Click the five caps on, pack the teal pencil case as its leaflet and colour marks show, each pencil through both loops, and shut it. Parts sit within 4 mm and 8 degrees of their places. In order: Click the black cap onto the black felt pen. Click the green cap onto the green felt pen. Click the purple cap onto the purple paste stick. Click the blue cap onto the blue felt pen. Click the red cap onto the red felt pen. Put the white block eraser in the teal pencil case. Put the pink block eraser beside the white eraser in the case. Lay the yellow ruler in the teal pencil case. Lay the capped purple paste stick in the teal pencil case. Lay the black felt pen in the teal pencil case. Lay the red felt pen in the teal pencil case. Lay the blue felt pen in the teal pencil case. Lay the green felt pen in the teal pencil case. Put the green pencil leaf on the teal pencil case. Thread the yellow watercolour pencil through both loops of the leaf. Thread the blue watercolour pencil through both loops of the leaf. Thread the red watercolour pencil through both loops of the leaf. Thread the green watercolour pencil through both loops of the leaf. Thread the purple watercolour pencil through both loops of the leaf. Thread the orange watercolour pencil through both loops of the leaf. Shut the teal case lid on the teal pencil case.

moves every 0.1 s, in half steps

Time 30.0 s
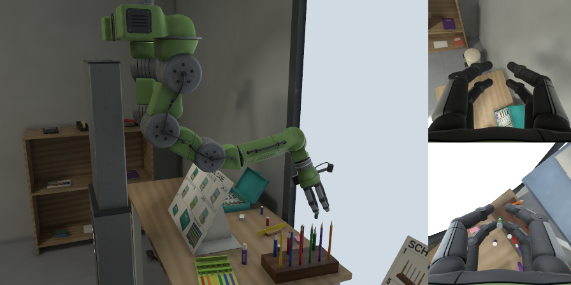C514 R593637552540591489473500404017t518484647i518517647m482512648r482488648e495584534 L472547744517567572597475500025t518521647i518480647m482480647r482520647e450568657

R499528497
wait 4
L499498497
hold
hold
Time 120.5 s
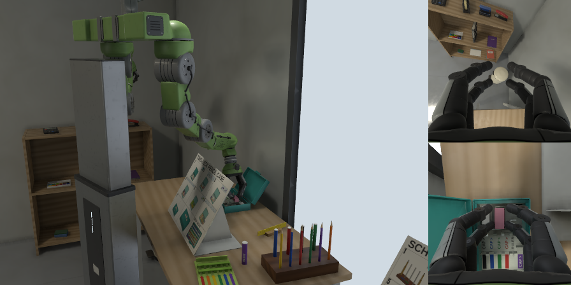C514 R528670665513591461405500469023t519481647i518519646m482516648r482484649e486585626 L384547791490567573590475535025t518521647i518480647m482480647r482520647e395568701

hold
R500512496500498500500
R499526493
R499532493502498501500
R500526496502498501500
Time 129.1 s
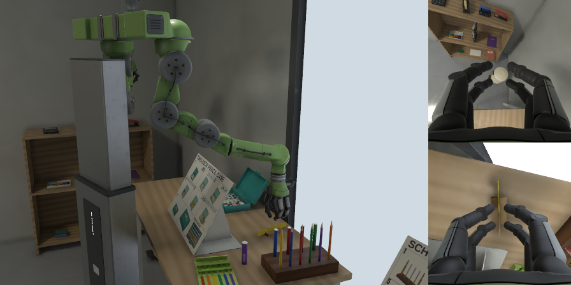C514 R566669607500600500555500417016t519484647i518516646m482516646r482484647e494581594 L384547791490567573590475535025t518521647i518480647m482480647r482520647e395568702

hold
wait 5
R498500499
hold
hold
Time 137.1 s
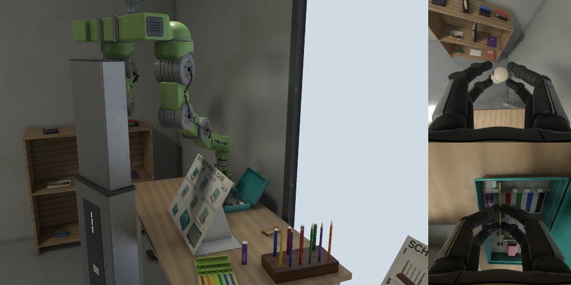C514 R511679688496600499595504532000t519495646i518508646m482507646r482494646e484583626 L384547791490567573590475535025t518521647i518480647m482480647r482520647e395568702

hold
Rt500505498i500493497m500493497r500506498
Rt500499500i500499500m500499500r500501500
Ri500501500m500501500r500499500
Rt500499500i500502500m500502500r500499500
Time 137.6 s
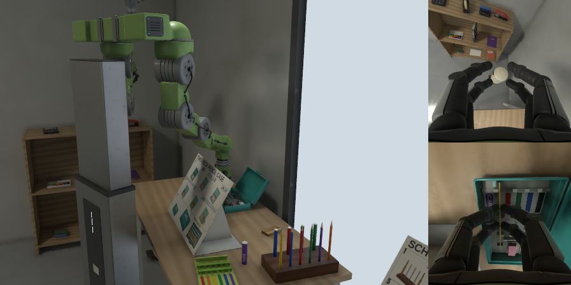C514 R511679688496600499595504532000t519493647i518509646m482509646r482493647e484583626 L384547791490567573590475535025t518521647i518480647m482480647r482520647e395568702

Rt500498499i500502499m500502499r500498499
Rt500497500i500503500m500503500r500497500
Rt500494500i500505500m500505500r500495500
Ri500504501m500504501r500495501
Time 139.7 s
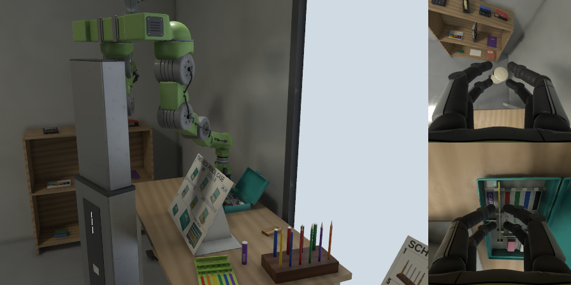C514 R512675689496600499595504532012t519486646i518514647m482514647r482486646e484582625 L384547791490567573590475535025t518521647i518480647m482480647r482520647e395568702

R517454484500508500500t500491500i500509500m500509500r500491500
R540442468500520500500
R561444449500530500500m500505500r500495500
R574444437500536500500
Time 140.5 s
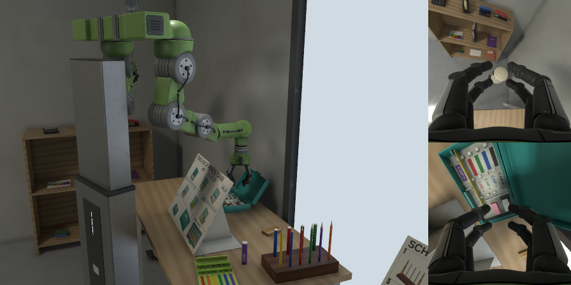C514 R534656669497600501600503494030t519477646i518523647m482523647r482477646e486577611 L384547791490567573590475535025t518521647i518480647m482480647r482520647e395568702

R560474420498540499500
R555484415498538499500
R551488416496538498500
R545492413496538498500
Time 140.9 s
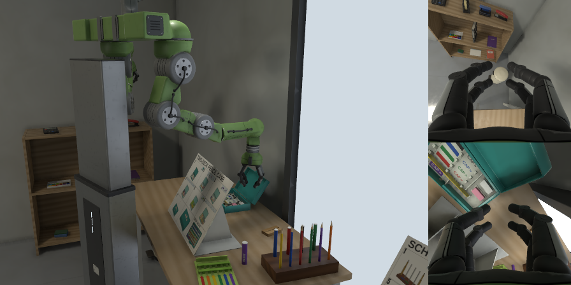C514 R545651653497600501594503467030t519477646i518523647m482523647r482477646e487576605 L384547791490567573590475535025t518521647i518480647m482480647r482520647e395568702

R541494413498538499500
R535494411498538499500
R531492411498540499500
R525494410498540499500
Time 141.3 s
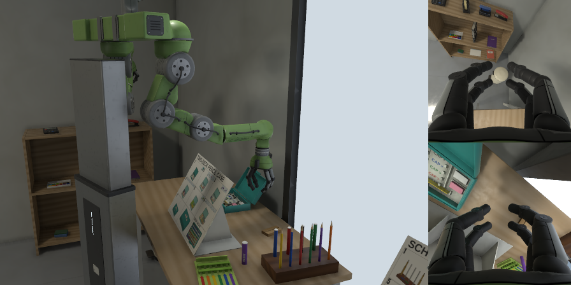C514 R553650635498600502582503443030t519477646i518523647m482523647r482477646e486576600 L384547791490567573590475535025t518521647i518480647m482480647r482520647e395568702

R520494410498538499500
R518492411498538499500
R513492411497538501500
R509492411497538501500
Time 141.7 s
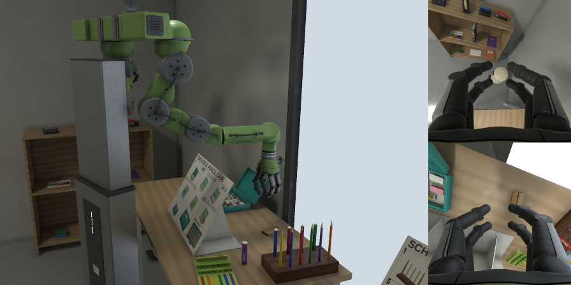C514 R557649617498600502563503422030t519477646i518523647m482523647r482477646e485576595 L384547791490567573590475535025t518521647i518480647m482480647r482520647e395568702

R502494410498538499500
R500492411498538499500
R495490412498538499500
R493490412498538499500
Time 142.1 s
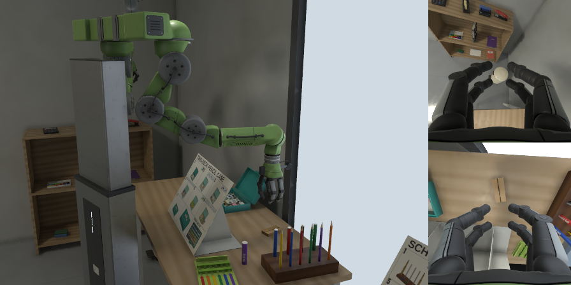C514 R557647599499600502540502408030t519477646i518523647m482523647r482477646e482576591 L384547791490567573590475535025t518521647i518480647m482480647r482520647e395568702

R485492414497538501500
R482490416497538501500e485512491
R481490418497538501500e483514490
R476492420497538501500e482510491
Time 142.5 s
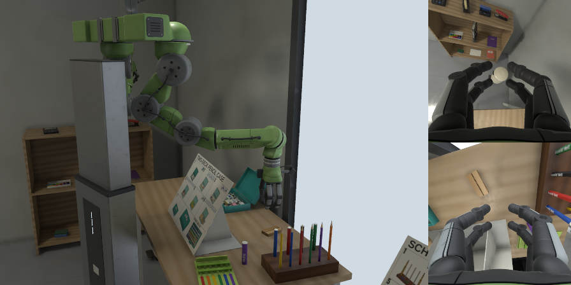C514 R554646582499600502514502401030t519477646i518523647m482523647r482477646e478578589 L384547791490567573590475535025t518521647i518480647m482480647r482520647e395569703

R472490423497538501500
R467498425498538499500
R464504426498538499500
R461512428497538501500
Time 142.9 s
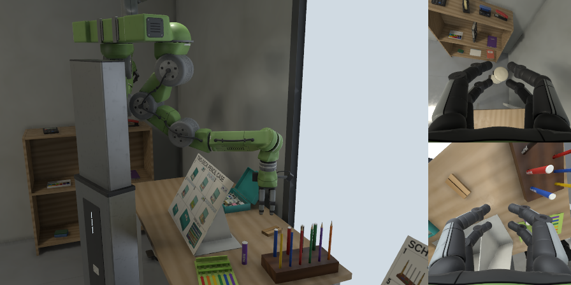C514 R548645567500600501487501401030t519477646i518523647m482523647r482477646e474578588 L384547791490567573590475535025t518521647i518480647m482480647r482520647e395569703

R460518430497538501500
R456528433499538502500
R455532437500538500500 L499498497
R455536441498536499500
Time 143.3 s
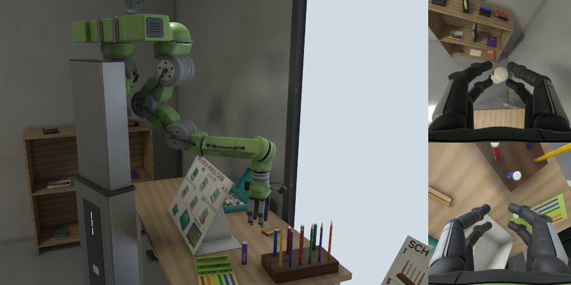C514 R540650553500600501460501408030t519477646i518523647m482523647r482477646e472581587 L384547791490567573590475535025t518521647i518480647m482480647r482520647e395569703

R456536448497534501500
R465528461497526501500
R475518473497518501500
R486510487
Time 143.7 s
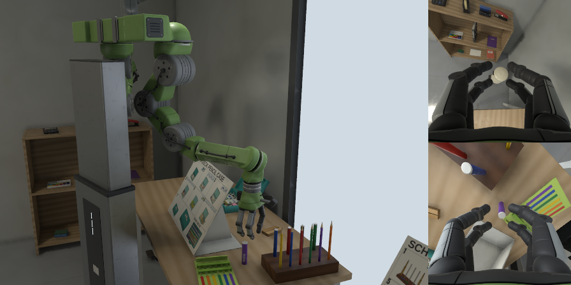C514 R532656545500600500443500418030t519477646i518523647m482523647r482477646e470583588 L384547791490567573590475535025t518521647i518480647m482480647r482520647e395569703

hold
R500500500500500500500
hold
hold
R499500497
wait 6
R500500500
hold
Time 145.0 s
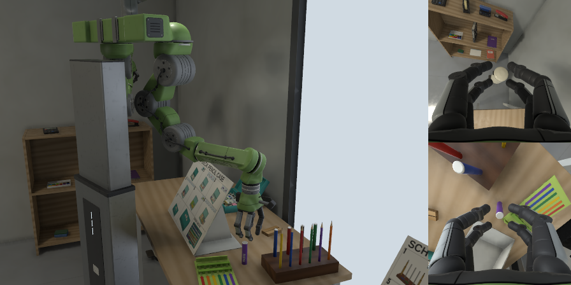C514 R532656545500600500442500418030t519477646i518523647m482523647r482477646e470583588 L384547791490567573590475535025t518521647i518480647m482480647r482520647e395569703

hold
hold
R499526497
R502550496
R501558498500502500500
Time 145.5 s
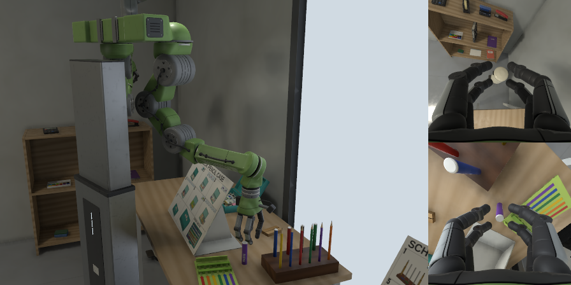C514 R532661544499600500442500418030t519477646i518523647m482523647r482477646e470585588 L384547791490567573590475535025t518521647i518480647m482480647r482520647e395569703

R501546498
R500528500
hold
R499500497
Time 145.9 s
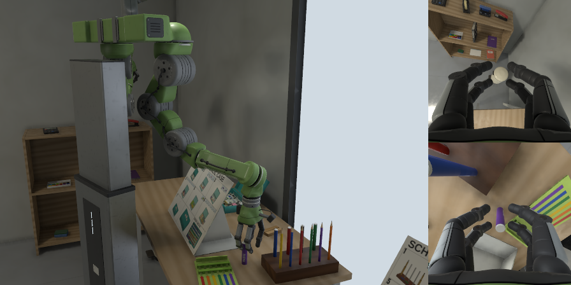C514 R532668544499600500442500419030t519477646i518523647m482523647r482477646e471587587 L384547791490567573590475535025t518521647i518480647m482480647r482520647e395569703

hold
hold
hold
Rt500504500i500496500m500496501r500504501
hold
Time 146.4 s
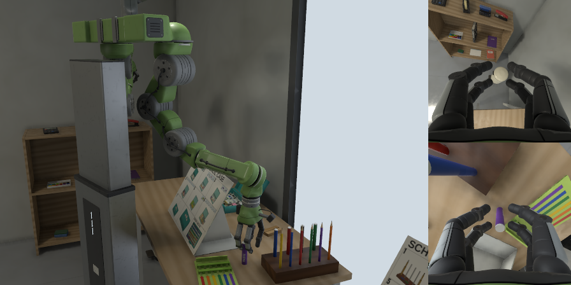C514 R532668544500600500442500419029t519478646i518522647m482523647r482477647e471587587 L384547791490567573590475535025t518521647i518480647m482480647r482520647e395569703

Rt500503500m500496501r500504501
Rm500496501r500504501
Rm500495500r500504500
Rm500494500r500505500
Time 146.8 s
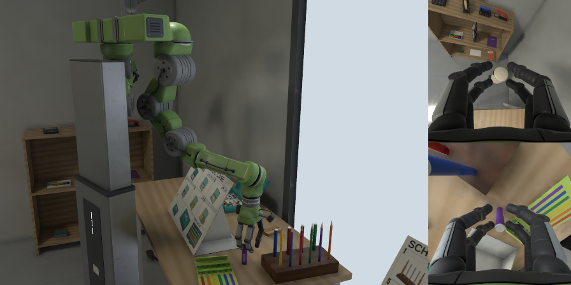C514 R532668544500600500442500419023t519481646i518519647m482518648r482482648e471587587 L384547791490567573590475535025t518521647i518480647m482480647r482520647e395569703

Rm500494499r500506500
Rm500493499
Rm500493498r500506499
Rr500507498
Rr500508498
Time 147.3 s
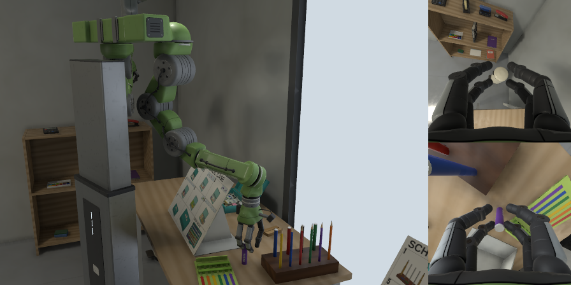C514 R532667544500600500442500419023t519481646i518519647m482515648r482484649e471587587 L384547791490567573590475535025t518521647i518480647m482480647r482520647e395569703

hold
R500498500r500507498
R500480504
R505462513
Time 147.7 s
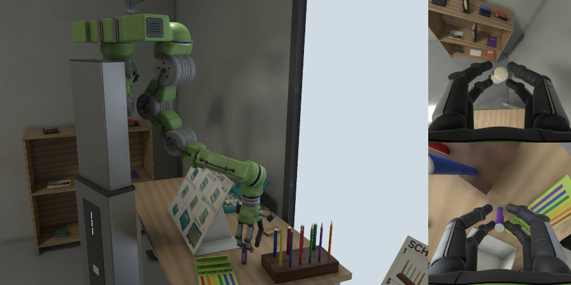C514 R532666545500600500442500419023t519481646i518519647m482515648r482485649e471587587 L384547791490567573590475535025t518521647i518480647m482480647r482520647e395569703

R516468545505504503500
R526488581510508507500
R530500600511510510500
R530502605511510510500
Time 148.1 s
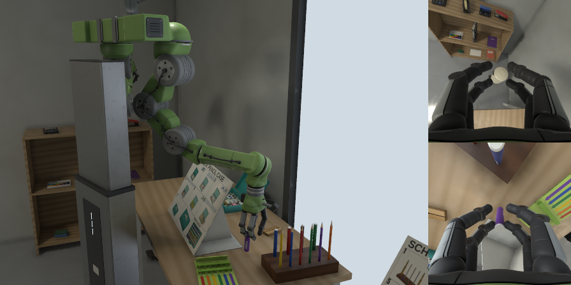C514 R537662559496600504438501421023t519481646i518519647m482515648r482485649e471586588 L384547791490567573590475535025t518521647i518480647m482480647r482520647e395569703

R528502606512510508500
R523498606514510507500
R520494607514508507500
R517490605513508506500e514496504
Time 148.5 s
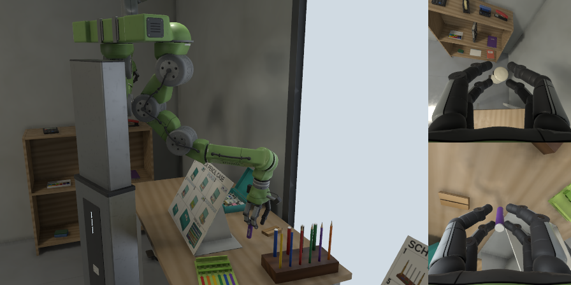C514 R541662581491599512433503426023t519481646i518519647m482515648r482485649e473586589 L384547791490567573590475535025t518521647i518480647m482480647r482520647e395569703

R511488607513510506500
R509486608513510506500
R504486608513510506500
R503482607512510503500
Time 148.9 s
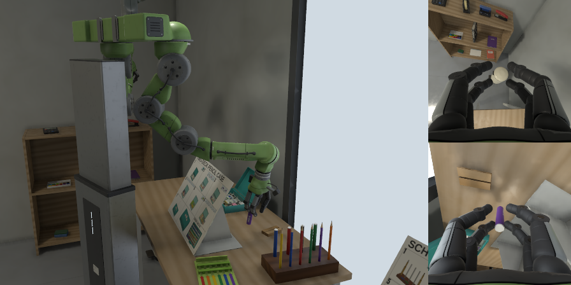C514 R543659603487597520429505430023t519481646i518519647m482515648r482485649e475586590 L384547791490567573590475535025t518521647i518480647m482480647r482520647e395569703

R498480607512510503500
R494480608510510502500
R488480605509510504500
R484480605507510503500
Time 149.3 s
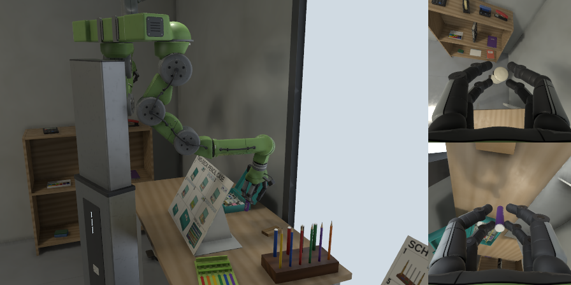C514 R542655626487596526424506436023t519481646i518519647m482515648r482485649e476587592 L384547791490567573590475535025t518521647i518480647m482480647r482520647e395569703

R481480606505510503500
R477480606504512500500
R473482604504512502500
R467484604502512501500
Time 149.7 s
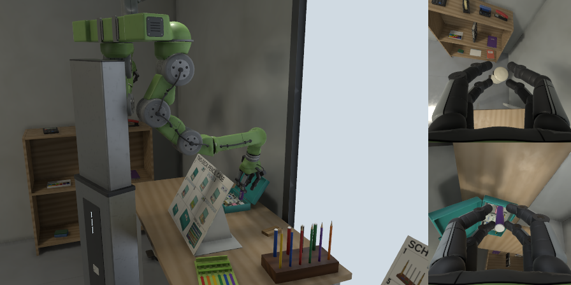C514 R537652647487595528419506442023t519481646i518519647m482515648r482485649e476588595 L384547791490567573590475535025t518521647i518480647m482480647r482520647e395569703

R462486604498512499500
R459488602496512498500e508498526
R455492600494514499500e511494534
R450496600490514498500
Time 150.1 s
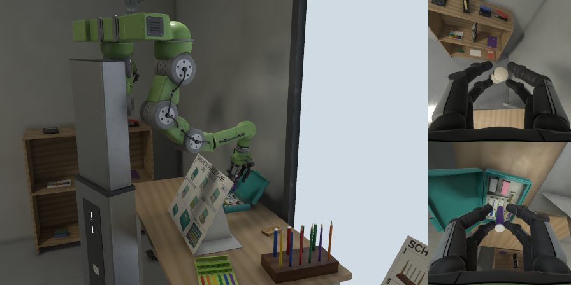C514 R529650668490596525414505448023t519481646i518519647m482515648r482485649e478588600 L384547791490567573590475535025t518521647i518480647m482480647r482520647e395568703

R444502595488516497500
R440504594485516495500
R437510592483516494500
R434514588478516494500
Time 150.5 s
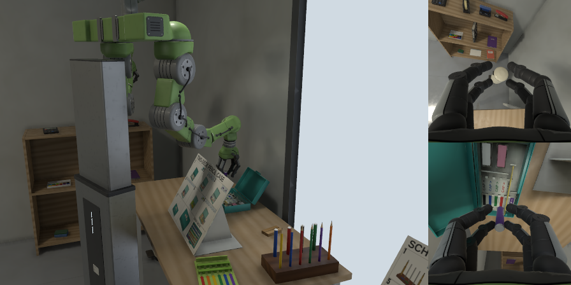C514 R517651688496599514409502458023t519481646i518519647m482515648r482485649e480587612 L384547791490567573590475535025t518521647i518480647m482480647r482520647e395568703

R435520582477516493500
R438520575477514493500
R449518556482512496500
R466510535488508497500
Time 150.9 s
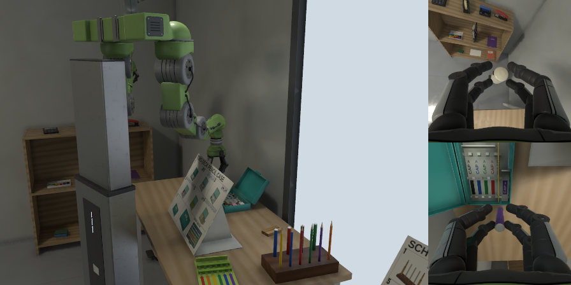C514 R505656703501600498406500467023t519481646i518519647m482515648r482485649e481582631 L384547792490567573590475535025t518521647i518480647m482480647r482520647e395568703

R482506514495504497500
hold
hold
R500498496502500501500
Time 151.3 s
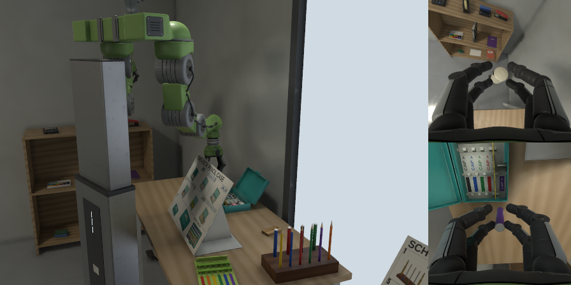C514 R503657705502600495405500469023t519481646i518519647m482515648r482485649e480581634 L384547791490567573590475535025t518521647i518480647m482480647r482520647e395568703

hold
R501498498
hold
hold
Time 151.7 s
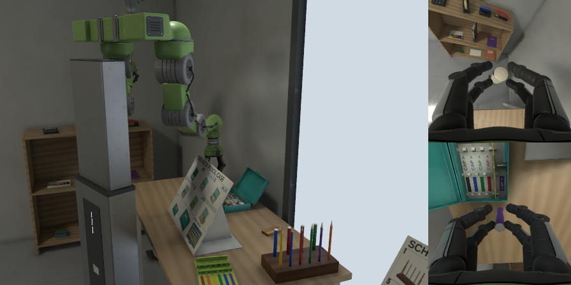C514 R503657705502600495405500469023t519481646i518519647m482515648r482485649e480581634 L384547791490567573590475535025t518521647i518480647m482480647r482520647e395568703

hold
hold
hold
hold
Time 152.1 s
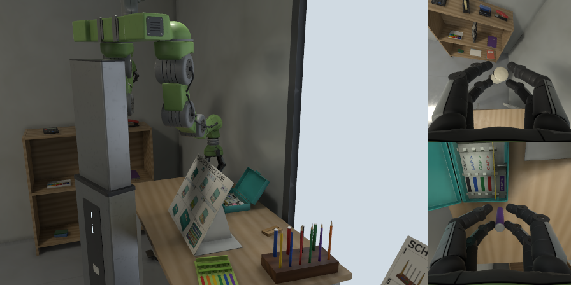C514 R503657705502600495405500469023t519481646i518519647m482515648r482485649e480581634 L384547791490567573590475535025t518521647i518480647m482480647r482520647e395568703

hold
hold
R501518489
R500536480498500499500
R507534461
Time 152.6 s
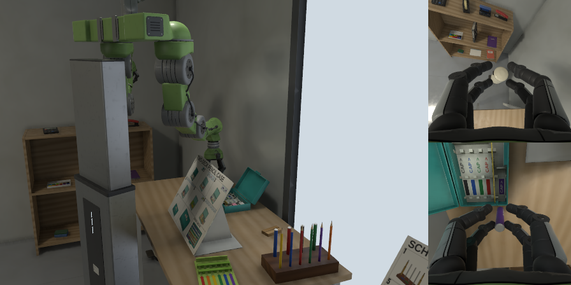C514 R503661703502600494405500469023t519481646i518519647m482515648r482485649e480582634 L384547791490567573590475535025t518521647i518480647m482480647r482520647e395568703

R514514447
R518510438
R518518438
R517532444
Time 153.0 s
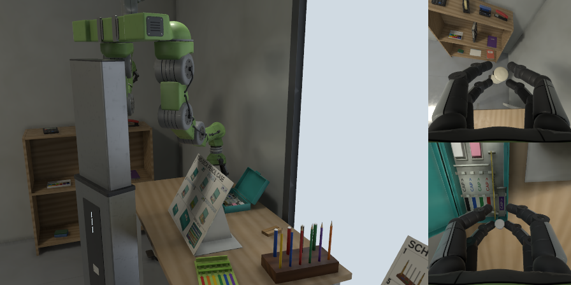C514 R507665691502600495405500469023t519481646i518519647m482515648r482485649e479587624 L384547791490567573590475535025t518521647i518480647m482480647r482520647e395568703

R515540454
R509542467
R507540477
R504524486
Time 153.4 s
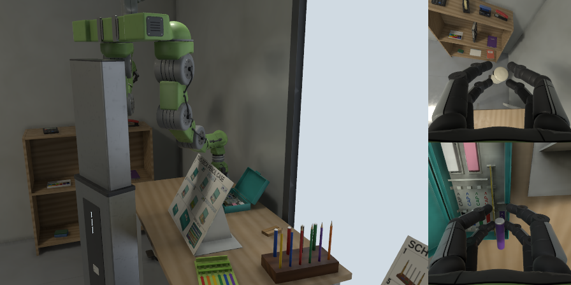C514 R509673685502600494405500469023t519481646i518519647m482515648r482485649e479590619 L384547791490567573590475535025t518521647i518480647m482480647r482520647e395568703

hold
hold
R499498497
hold
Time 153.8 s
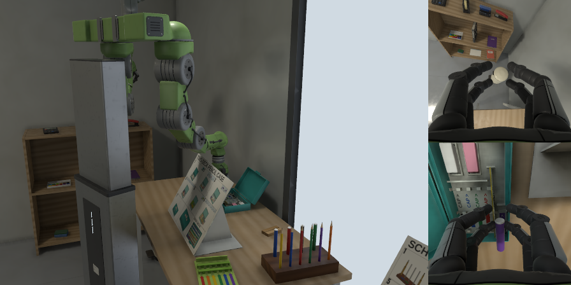C514 R509673685502600494405500469023t519481646i518519647m482514648r482486648e479590619 L384547791490567573590475535025t518521647i518480647m482480647r482520647e395568703

hold
hold
R500498496493500497500
R498498490485500495500
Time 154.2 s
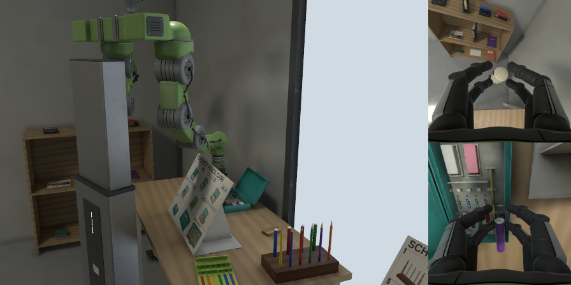C514 R509673684503600491405501469023t519481646i518519647m482515648r482485649e479590620 L384547791490567573590475535025t518521647i518480647m482480647r482520647e395568703

R497498488475500493500
R497498483471500491500
R499498484477500493500
R501500485485500495500
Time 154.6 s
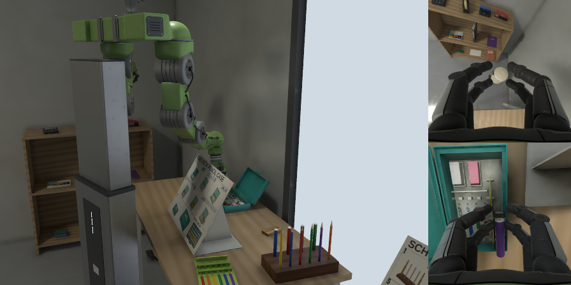C514 R509673681508596475405500469023t519481646i518519647m482515648r482485649e480587627 L384547792490567573590475535025t518521647i518480647m482480647r482520647e395568703

R499504493485500495500
R496506500485500495500
R496506503488500497500m500498500
R498506504
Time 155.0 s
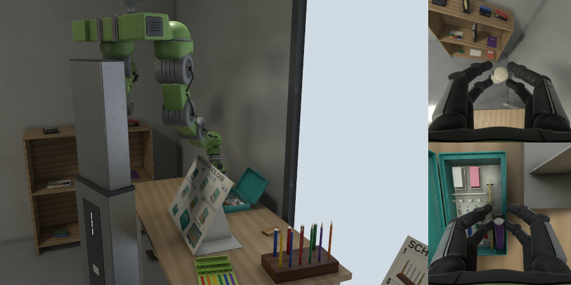C514 R508673681511594467405500469023t519481646i518519647m482514647r482483649e481584634 L383547791490567573590475535025t518521647i518480647m482480647r482520647e395568703

R499506502
hold
Rm500500501
Rm500501500
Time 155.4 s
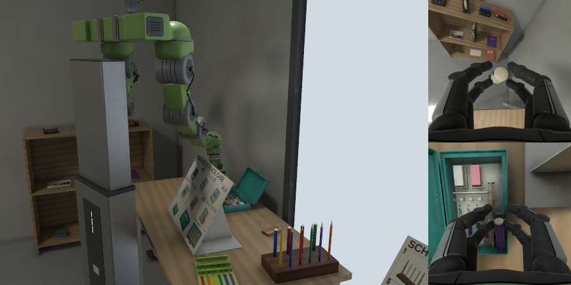C514 R508673682511594467405500469023t519481646i518519647m482514647r482483649e481584635 L384547791490567573590475535025t518521647i518480647m482480647r482520647e395568703

Rm500505500r500496499
Rm500504499
Rm500505500r500496499
Rm500507501r500496499
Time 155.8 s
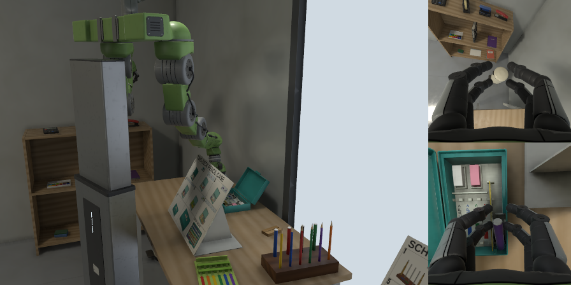C514 R508674682511594467405500469023t519481646i518519647m482513645r482479648e481584635 L384547791490567573590475535025t518521647i518480647m482480647r482520647e395568703

Rm500509503r500498499
Rr500501498
Rm500509503r500503499
hold
Rm500509502
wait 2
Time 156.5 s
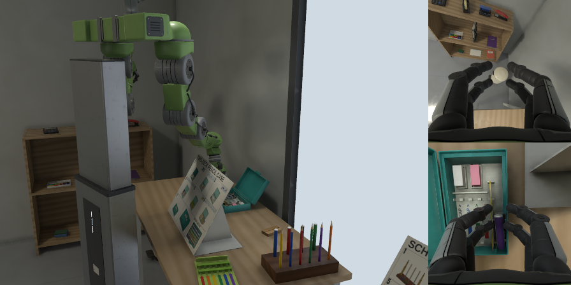C514 R508674682511594467405500469023t519481646i518519647m482515645r482481647e481584635 L384547791490567573590475535025t518521647i518480647m482480647r482520647e395568703

Rm500507501
Rm500506501
Rm500506501
Rm500507501
Rm500508502
Rm500509502
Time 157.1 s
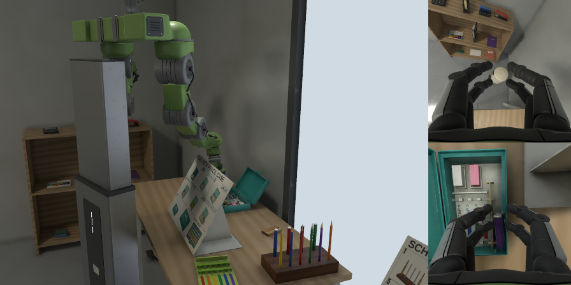C514 R508674682511594467405500469023t519481646i518519647m482518644r482481647e481584635 L384547791490567573590475535025t518521647i518480647m482480647r482520647e395568703

R499500497m500509502
Rm500503501
Rm500498501
Rm500496501
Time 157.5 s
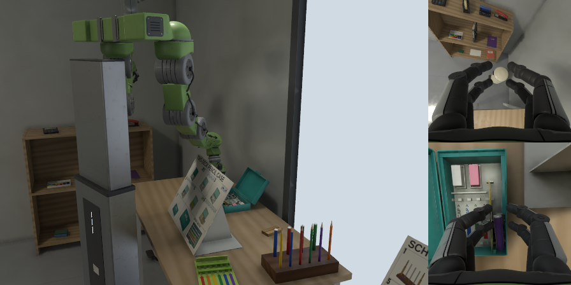C514 R508674682511594466405500469023t519481646i518519647m482523646r482481647e481584635 L384547791490567573590475535025t518521647i518480647m482480647r482520647e395568703

Rm500496500
hold
hold
Rm500499500
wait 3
R506494487510500502500t500502500i500497500m500498500r500502500
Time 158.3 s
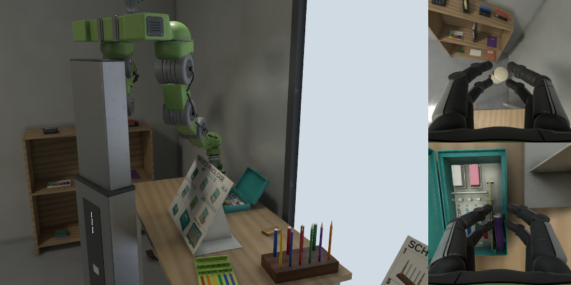C514 R508674682511594467405500469023t519480646i518519647m482520646r482481647e481584635 L384547791490567573590475535025t518521647i518480647m482480647r482520647e395568703

R511490476518500504500t500505500i500494500m500495500r500505500
R508490477514500504500r500505500e497510454
R505494489t500505500i500494500m500495500r500505500e501496487
Rt500505500i500494500m500495500r500505500
